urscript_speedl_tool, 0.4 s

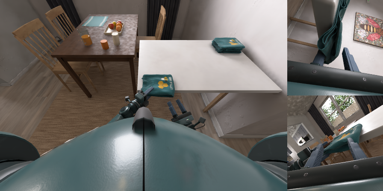R 168 468 287, -37 -23 90, 82 37 43, 62. L 49 486 381, 67 3 74, 0 -100 4, 39. Base. Head 0 54. Camera 1285, 0 81 58, 100 0 0

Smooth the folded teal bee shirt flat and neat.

speedl(in_tool([-0.016, 0.003, 0.003, -0.32, 0.19, 0.55]), a=5) # right
rq_move(110) # right
speedl(in_tool([0.000, 0.000, 0.000, 0.00, 0.00, 0.00]), a=5) # left
rq_move(164) # left
set_base([0.000, 0.000, 0.000])
set_head([0.00, 0.00])
